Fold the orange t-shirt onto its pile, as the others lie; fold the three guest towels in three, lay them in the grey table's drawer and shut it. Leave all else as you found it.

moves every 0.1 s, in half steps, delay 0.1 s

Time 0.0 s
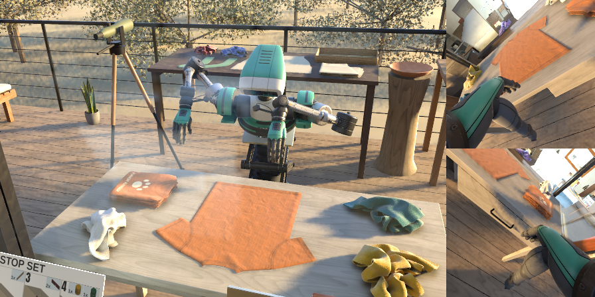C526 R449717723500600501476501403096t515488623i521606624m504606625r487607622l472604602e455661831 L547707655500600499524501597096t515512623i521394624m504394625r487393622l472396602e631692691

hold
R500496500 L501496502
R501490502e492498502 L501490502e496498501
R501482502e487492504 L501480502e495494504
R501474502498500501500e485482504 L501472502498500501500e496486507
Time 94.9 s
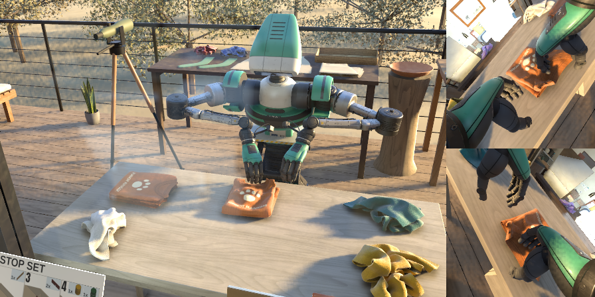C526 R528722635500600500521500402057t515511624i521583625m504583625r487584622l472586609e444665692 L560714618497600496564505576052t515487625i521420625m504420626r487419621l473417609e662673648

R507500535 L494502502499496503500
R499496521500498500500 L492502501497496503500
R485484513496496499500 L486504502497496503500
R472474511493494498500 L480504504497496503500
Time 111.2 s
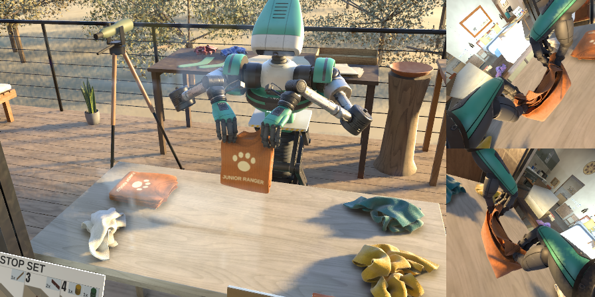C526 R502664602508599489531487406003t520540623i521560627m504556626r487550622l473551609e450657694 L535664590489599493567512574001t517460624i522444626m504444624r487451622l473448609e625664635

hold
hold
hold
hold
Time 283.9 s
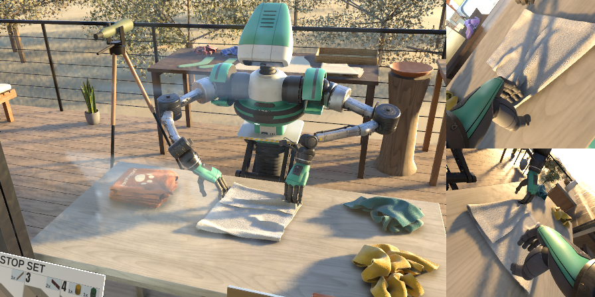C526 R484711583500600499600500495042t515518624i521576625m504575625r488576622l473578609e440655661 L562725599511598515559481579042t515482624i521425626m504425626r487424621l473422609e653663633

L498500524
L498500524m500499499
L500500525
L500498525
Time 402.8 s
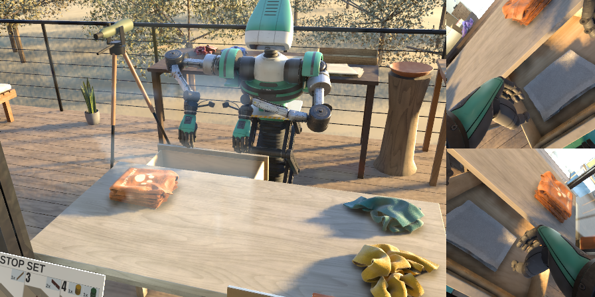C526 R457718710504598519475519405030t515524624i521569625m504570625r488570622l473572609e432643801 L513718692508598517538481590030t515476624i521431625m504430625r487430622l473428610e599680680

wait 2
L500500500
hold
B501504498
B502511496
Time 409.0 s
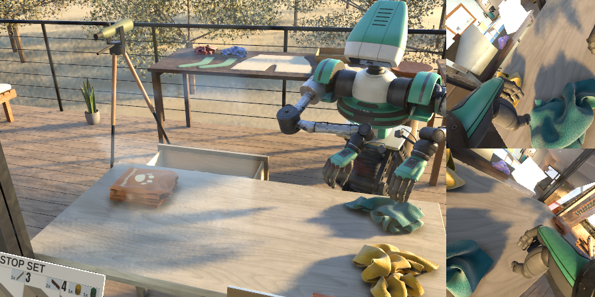C526 R602712595485599492413483454034t515522624i521571625m504571625r488572622l473574609e564675665 L642697551496600497579505561040t515481624i521426625m504426625r487425622l473423610e744655591

R510502490 L506500485
hold
hold
hold
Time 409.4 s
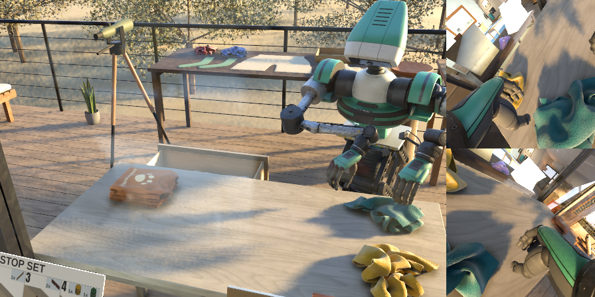C526 R604713593485599492412483455034t515522624i521571625m504571625r488572622l473574609e567673662 L643697548496600497580505560040t515481624i521426625m504426625r487425622l473423610e745654591

hold
hold
L500500503
hold
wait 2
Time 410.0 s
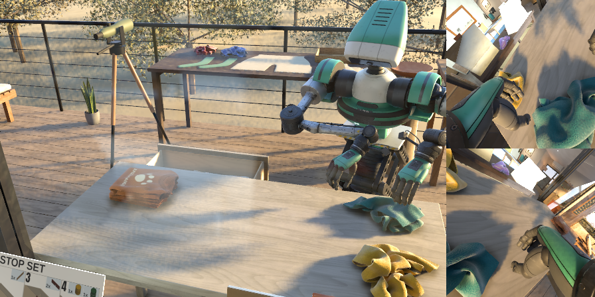C526 R604713593485599492412483455034t515522624i521571625m504571625r488572622l473574609e567673662 L643697548496600497580505560040t515481624i521426625m504426625r487425622l473423610e745654591

R502502499499502498500 L499500498503500498500
R504504495 L498502497506500498500
R506506488499502496500 L495504494509498496500
R508506484500502493500 L496508491512498493500
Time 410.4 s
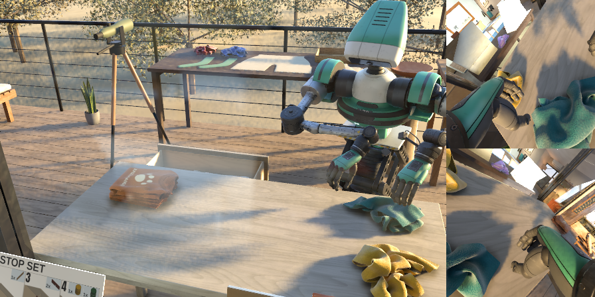C526 R605714592486599492412484456034t515522624i521571625m504571625r488572622l473574609e568674661 L642698548498600501580501561040t515481624i521426625m504426625r487425622l473423610e743655590

R511510482500502490500 L494512489518498491500
R513512480499502488500 L494516489523498490500
R510514480497504490500 L494520492523498490500
R511514482497504490500 L495526494522498489500
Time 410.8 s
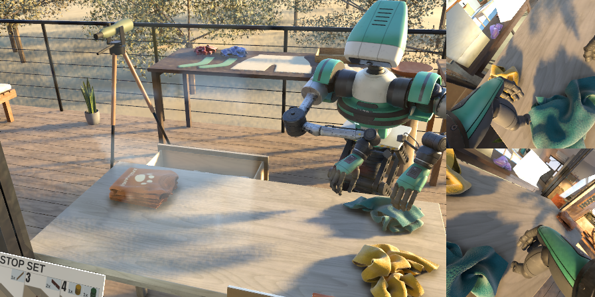C526 R607716588494599491410491458034t515522624i521571625m504571625r488572622l473574609e571676660 L641701546504599516578486561040t515481624i521426625m504426625r487425622l473423610e736659586

R511518484499504488500 L495528494522498489500
R510518487499502488500 L496528495523498490500
R509518488497502490500 L499530496523498490500
R508518491498504491500 L499532496522498489500
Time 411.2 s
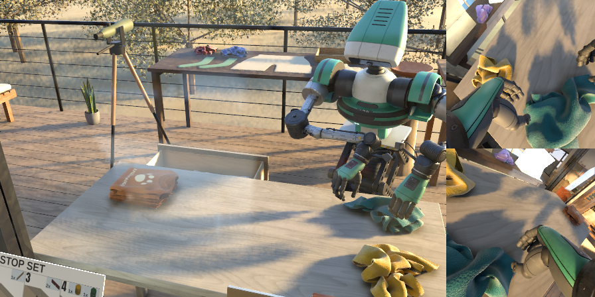C526 R610720585501600491408497460034t515522624i521571625m504571625r488572622l473574609e573678660 L641707546511594531576472559040t515481624i521426625m504426625r487425622l473423610e731662583

R510520493501504492500 L499532498519498488500e466508488
R508520494501502492500 L502532499517498489500e473506491
R506518495502500493500 L507532502514498492500
R506518498504502495500 L510532507511498492500
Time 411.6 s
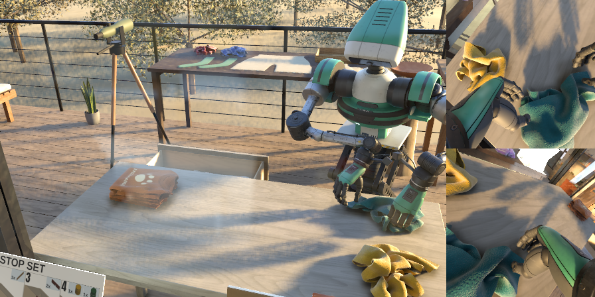C526 R612725583507599492408503462034t515522624i521571625m504571625r488572622l473574609e575681660 L642715546518587546572457554040t515481624i521426625m504426625r487425622l473423610e723665581

R506512498502502496500 L510526507508498494500
R504512499500500497500 L509524508506498495500
R502508499500500497500e498498501 L509518508504500495500
R500506500 L506512505504500495500
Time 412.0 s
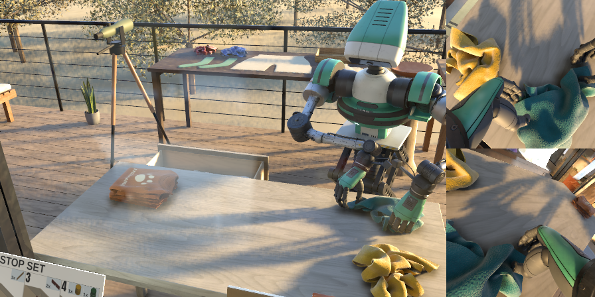C526 R613727583510599493407506463034t515522624i521571625m504571625r488572622l473574609e576681660 L644720548521584550570451553040t515481624i521426625m504426625r487425622l473423610e722666581

R500502500 L502506503
hold
hold
hold
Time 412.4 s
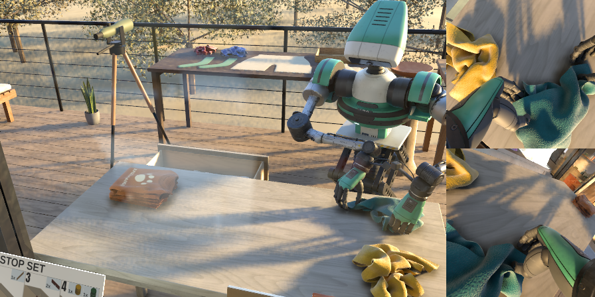C526 R613728583510599493407507463034t515522624i521571625m504571625r488572622l473574609e576681660 L644721548522583551569450552040t515481624i521426625m504426625r487425622l473423610e722666581

R500500500
hold
L500498497
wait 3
Rt500505500i500496500m500495500r500494500l500495500 Lt500494500i500504500m500505500r500505500l500504500
R501500502 L501500502
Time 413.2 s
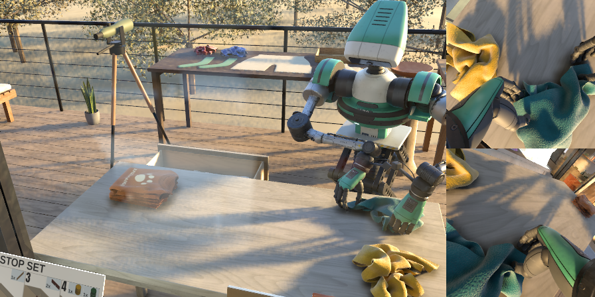C526 R613728582510599493407507463034t515522624i521571625m504571625r488572622l473574609e576681660 L644720548522583551569450552040t515481624i521426625m504426625r487425622l473424610e722666581

Rt500505500i500496500m500495500r500494499 Lt500494500i500504500m500505500r500505500
Rt500504500i500496500m500495500r500494499l500495500 Lt500496500i500504500m500505500r500505500l500504500
Rt500504500i500496500m500495500r500494500l500495500 Lt500496500i500504500m500505500r500505500l500504500
Rt500504500i500496500m500495500l500495500 Lt500496500i500504500m500505500r500505500l500504500
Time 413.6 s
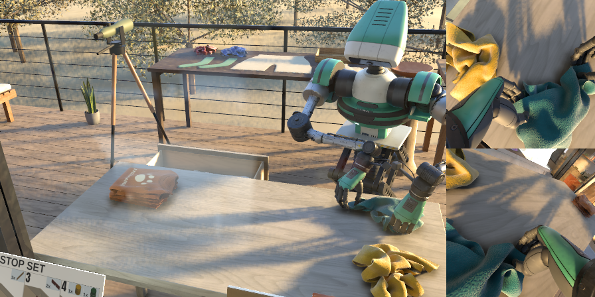C526 R613728583510599493407507463021t515528624i521566625m504564626r488564621l472567609e576681660 L644720548522583551569450552026t515474624i521431625m504433625r487433622l473429610e722666581

Rt500504500i500496500m500494500r500495500l500494500 Lt500496500i500504500m500505500r500505500l500505500
Rt500504500i500496500m500494500r500495500l500494500 Lt500496500i500504500m500505500r500505500l500505500
Rt500505500i500496500m500494500r500495500l500494500 Lt500496500i500504500m500505500r500505500l500505500
Rt500505500i500495500m500494500r500495500l500494500 Lt500496500i500504500m500505500r500505500l500506500
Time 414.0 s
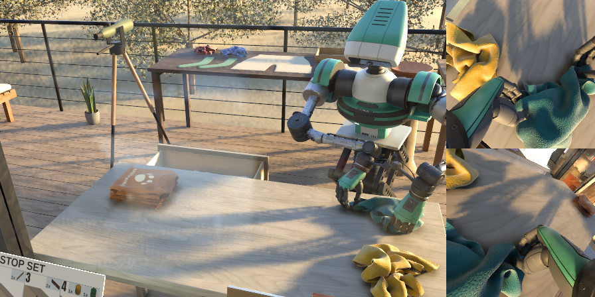C526 R613728583510599493407507463011t515533624i521561625m504557626r488557622l472559609e576681660 L644720548522583551569450552016t515469624i521436625m504439625r487439622l473435610e722666581

Rt500505500i500495500m500494500r500495500l500494500 Lt500496500i500504500m500505500r500505500l500506500
Rt500505500i500495500m500494499r500495500l501494500 Lt500495500i500505500m500505500r500505500l500506500
Rt500506500i500495500m500494499r500495500l501494500 Lt500495500i500505500m500505500r500506500l500506500
Rt500506499i500495500m500495499r500495500 Lt500495500i500505500m500505500r500506500l500506500
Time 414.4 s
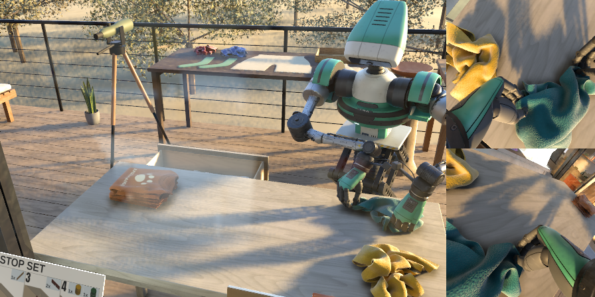C526 R613728583510599493407507463001t515537625i521556625m504551626r488552622l472553610e576681660 L644720548522583551569450552007t515465625i521440625m504445625r487444622l473441610e722666581

Rt500508499i500494499 Lt500494500i500505500m500505500r500506500l500506500
Rt499504499i500493499 Lt500493500i500506500m500506500r500505500l500506499
Rt500512497i499494498m501495498 Lt500491499i500507499
Rt502527489i498486494m501491495 Lt500496498i500509498
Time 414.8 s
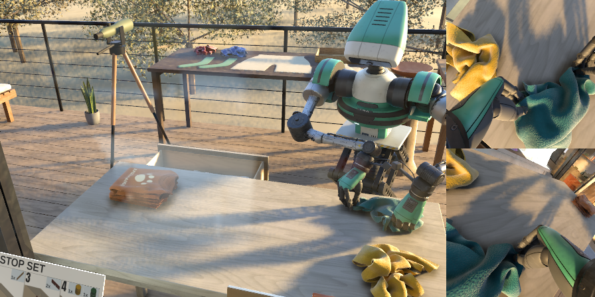C526 R613728583510599493407507463000t516537626i522554626m503550627r488547622l473549610e576681660 L644720548522583551569450552002t515463626i521444627m504448627r487451622l473449610e722666581

Rt504540479i497479490m501487493 Lt501487496m500506497l500501500
Rt505543475i497476488m502486492 Lt502471488i498515494m501510494
Lt505456479i497521490m501513492
Lt506452474i497524488m501515491
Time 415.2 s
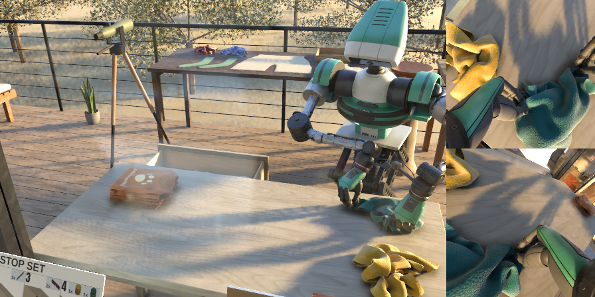C526 R613728583510599493407507463000t517540625i522553626m506550627r488547622l473549610e576681660 L644720548522583551569450552001t515464626i522447626m504450627r487453622l473451609e722666581

hold
hold
R503500500 L501498502
hold
L501500502
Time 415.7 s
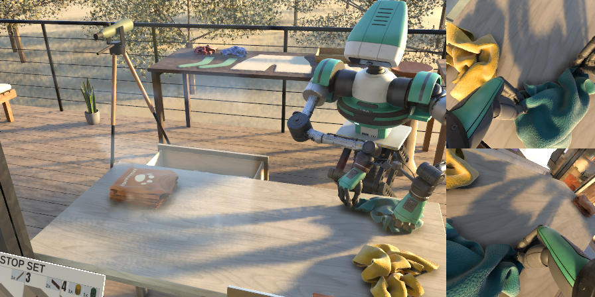C526 R613728583510599493407507463000t517542625i522553626m502546625r488547622l473549610e576681660 L645720548522583551569450552000t515462626i521447626m506449627r487453622l473451609e722666581

R501502502 L501500502
hold
Ri496475488m503490494 L501500502
R501500502 L501500502
R503502500
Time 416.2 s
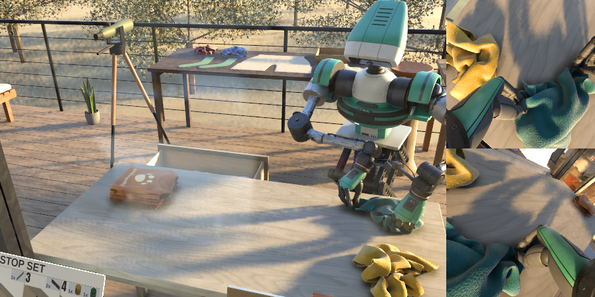C526 R613728583510599493407507463000t516542624i522554626m503546625r488547622l473549610e576682660 L645720548522583551569450552000t515462626i521447626m506449627r487453622l473451609e723666581

L501500502
hold
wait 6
R501492502499498498500 L503492500497500502500
R500484503497494500500 L504484502495500506500
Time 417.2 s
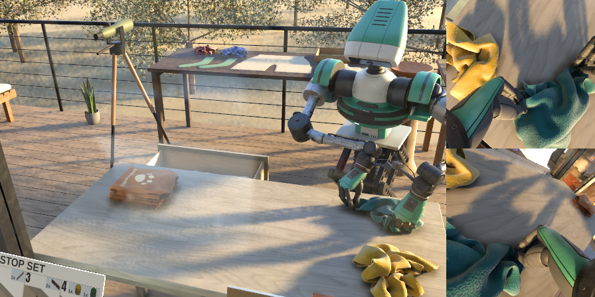C526 R614728583510599493407507463000t516542624i522553626m503546625r488547622l473549610e576682660 L645720548522583551569450552000t515462626i521447626m506449627r487453622l473451609e724666581

R498470504497492502500 L504474502493498508500
R498460504495488504500 L504464502490498510500
R495450504492486503500 L507456502487498512500
R495444506492484503500e470474507 L506452505484498515500
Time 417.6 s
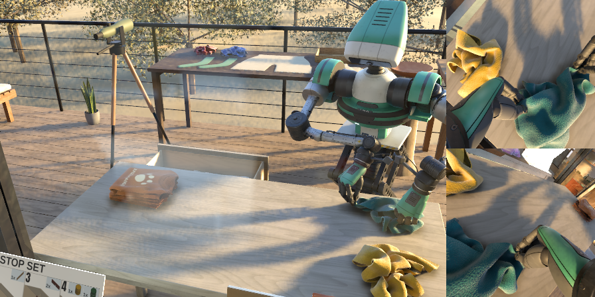C526 R614723583510599491410505457000t516542624i522553626m503546625r488547622l473549610e573680661 L646715548517587546571457555000t515462626i521447626m506449627r487453622l473451609e728664582

R495440506492482503500 L505450506484498515500
R493440508494482505500 L505448506484496515500
R492442509495484504500 L505450506482494516500
R492442509495486504500 L502450506482494516500
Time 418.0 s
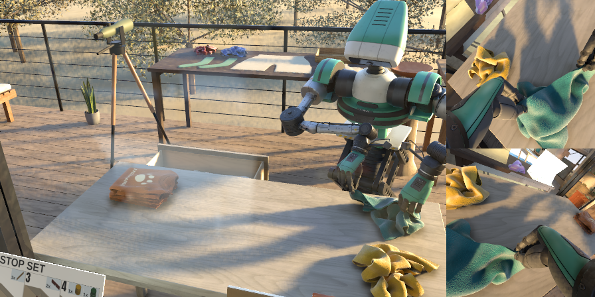C526 R612709585508599486417499445000t516542624i522553626m503546625r488547622l473549610e566674663 L646704549505594534574474562000t515462626i521447626m506449627r487453622l473451609e739658587

R490442510495486504500 L502452509482494516500
R488442511497486502500t505540477e476472511 L502452509482492516500
R487442512497486502500e474470512 L500454510481492515500
R488444514495486504500 L500454510482494513500
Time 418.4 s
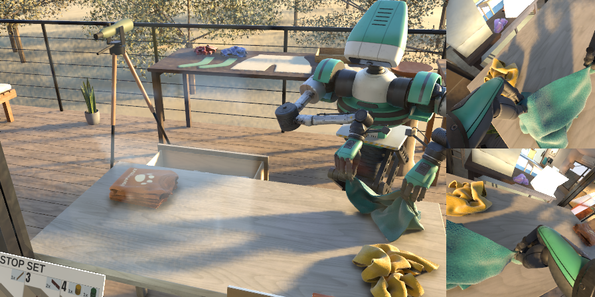C526 R610697587508598484423496436000t516542624i522553626m503546625r488547622l473549610e561668665 L646694550492598520573492568000t515462626i521447626m506448627r487453622l473451609e746653592

R488450514497486502500 L500460510484494512500t506455475
R488456511497488502500 L499466508487494512500
R490468507497492502500 L498476507492496509500
R494480505498494501500 L498484504494498505500
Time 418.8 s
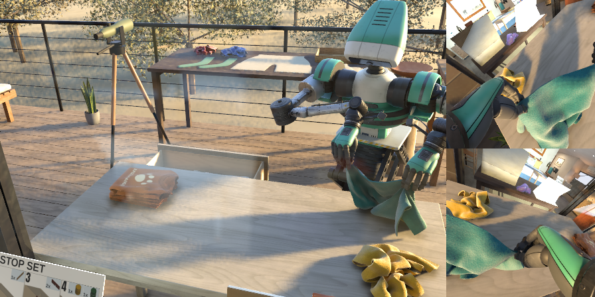C526 R607686589507598482429492430000t516543625i522553626m503546625r488547622l473549610e557665668 L646686552483598508570506571000t515462626i521447626m506448627r487453622l473451609e751649596

R497490502 L498490501
R498496501 L500496500498500501500
hold
hold
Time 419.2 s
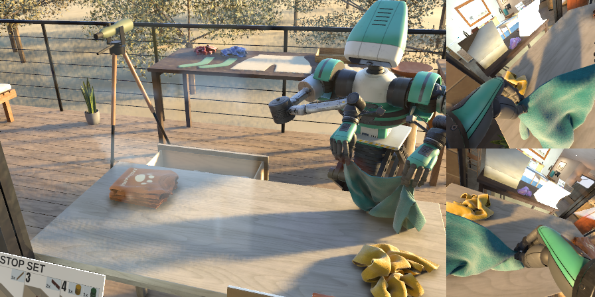C526 R606685590507598482431492428000t516543625i522553626m503546625r488547622l473549610e557664668 L645684552481598506569509572000t515462626i521447626m506448627r487453622l473451609e751649596

hold
hold
hold
hold
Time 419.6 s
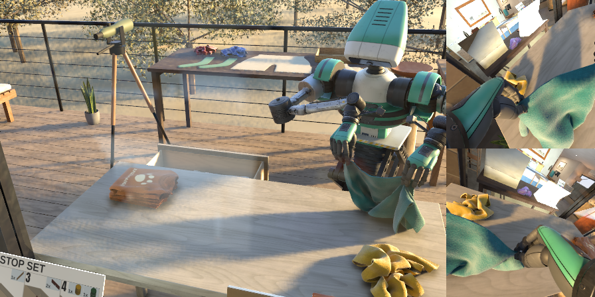C526 R606685590507598482431492428000t516543625i522553626m503546625r488547622l473549610e557664668 L645684552481598506569509572000t515462626i521447626m506448627r487453622l473451609e751649596

hold
hold
hold
hold
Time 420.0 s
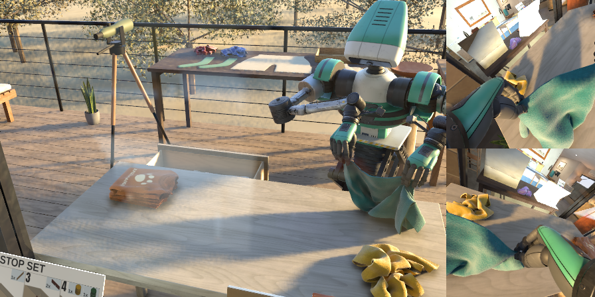C526 R606685590507598482431492428000t516543625i522553626m503546625r488547622l473549610e557664668 L645684552481598506569509572000t515462626i521447626m506448627r487453622l473451609e751649596

hold
hold
hold
hold
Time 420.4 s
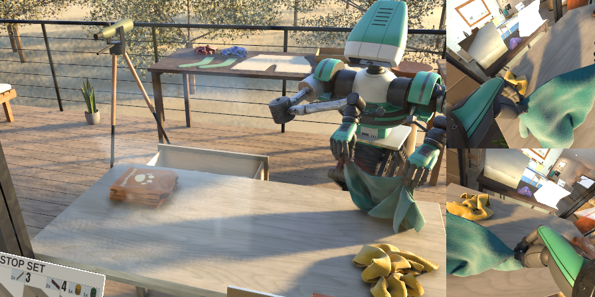C526 R606685590507598482431492428000t516543625i522553626m503546625r488547622l473549610e557664668 L645684552481598506569509571000t515462626i521447626m506448627r487453622l473451609e751649596

hold
hold
hold
R498490501 L500490503
R498480504500500503500 L498480504
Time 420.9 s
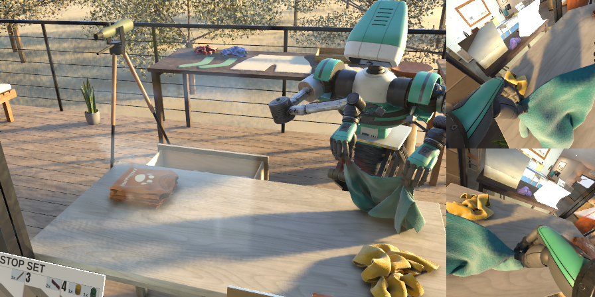C526 R606685590507598482431492428000t516543625i522553626m503546625r488547622l473549610e557664668 L645684552481598506569509572000t515462626i521447626m506448627r487453622l473451609e751648596

R495468506 L498468507497498500500
R493460508500498503500 L496460511
R490450510500498503500e493472500 L494448515496498501500
R490440513498498504500e486452505 L492440516496496501500
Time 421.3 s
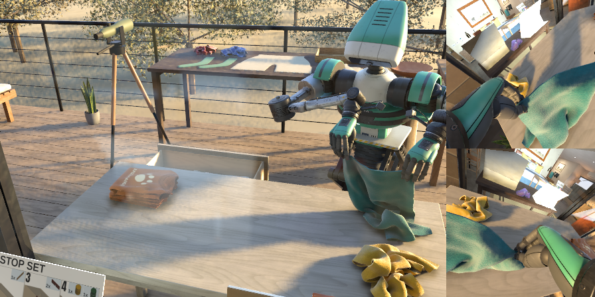C526 R605679591506598482431490428000t516543625i522553626m503546625r488547622l473549610e556662668 L645678553481598504569510572000t515462626i521448626m506448627r487453622l473451609e751648596

R486428518498496504500e481430512 L490430520496496501500
R483420521499496506500e479416519 L487422525496496501500
R480420523499496506500e482410526 L485420529496496501500
R481420525499496506500e484414532 L483420531494496499500
